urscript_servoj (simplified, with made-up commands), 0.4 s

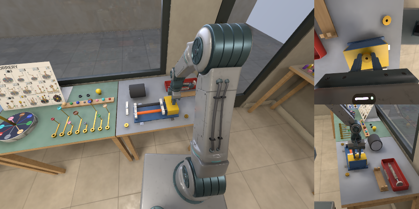R joints -6 26 1 116 0 38 92, 505 54 92, 0 0 -100, -100 -10 0, 26. Torso joints 490. Base. Camera -1 152 695, 62 2 -79, 2 -100 0
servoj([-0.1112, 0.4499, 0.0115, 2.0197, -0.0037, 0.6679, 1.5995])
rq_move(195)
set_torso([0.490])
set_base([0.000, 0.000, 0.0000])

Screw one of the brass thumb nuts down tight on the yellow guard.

servoj([-0.3177, 0.4607, -0.2353, 2.0172, 0.1675, 0.6850, 2.3963])
rq_move(254)
set_base([0.000, 0.000, 0.0005])
